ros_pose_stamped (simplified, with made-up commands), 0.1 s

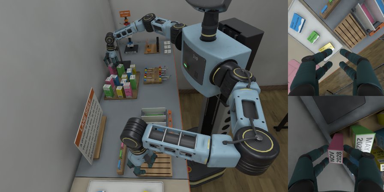R 475 -594 914, 21 1 -98, -66 74 -14, 31, tips 19 -23 130, 19 23 131, -19 23 130, -19 -24 131. L 479 307 1018, 0 0 -100, -92 -40 0, 17, tips 19 16 131, 19 -16 131, -19 -17 131, -19 16 131. Base. Camera 490 596 1656, -14 -70 -70, -95 30 -12
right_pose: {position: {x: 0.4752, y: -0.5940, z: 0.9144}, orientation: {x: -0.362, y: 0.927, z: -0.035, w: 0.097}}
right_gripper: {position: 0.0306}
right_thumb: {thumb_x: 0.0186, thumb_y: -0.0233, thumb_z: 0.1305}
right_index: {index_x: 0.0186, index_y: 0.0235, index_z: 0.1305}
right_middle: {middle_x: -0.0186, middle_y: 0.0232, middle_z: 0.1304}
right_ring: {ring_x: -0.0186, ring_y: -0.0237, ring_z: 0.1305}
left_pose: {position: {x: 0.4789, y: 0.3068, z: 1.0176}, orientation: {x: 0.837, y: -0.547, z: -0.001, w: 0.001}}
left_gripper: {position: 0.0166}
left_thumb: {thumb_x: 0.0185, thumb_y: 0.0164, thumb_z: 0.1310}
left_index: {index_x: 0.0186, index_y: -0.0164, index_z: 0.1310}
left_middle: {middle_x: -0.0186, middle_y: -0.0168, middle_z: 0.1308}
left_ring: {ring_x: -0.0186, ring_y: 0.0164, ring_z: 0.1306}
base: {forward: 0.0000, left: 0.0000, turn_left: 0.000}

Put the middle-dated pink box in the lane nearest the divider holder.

right_pose: {position: {x: 0.4751, y: -0.5941, z: 0.9168}, orientation: {x: -0.362, y: 0.926, z: -0.035, w: 0.097}}
right_gripper: {position: 0.0156}
right_thumb: {thumb_x: 0.0186, thumb_y: -0.0160, thumb_z: 0.1284}
right_index: {index_x: 0.0186, index_y: 0.0118, index_z: 0.1277}
right_middle: {middle_x: -0.0186, middle_y: 0.0121, middle_z: 0.1277}
right_ring: {ring_x: -0.0186, ring_y: -0.0115, ring_z: 0.1270}
left_pose: {position: {x: 0.4791, y: 0.3064, z: 1.0177}, orientation: {x: 0.837, y: -0.547, z: -0.001, w: 0.001}}
left_gripper: {position: 0.0169}
left_thumb: {thumb_x: 0.0185, thumb_y: 0.0161, thumb_z: 0.1305}
left_index: {index_x: 0.0186, index_y: -0.0167, index_z: 0.1311}
left_middle: {middle_x: -0.0186, middle_y: -0.0161, middle_z: 0.1307}
left_ring: {ring_x: -0.0186, ring_y: 0.0158, ring_z: 0.1305}
base: {forward: 0.0001, left: 0.0001, turn_left: 0.000}
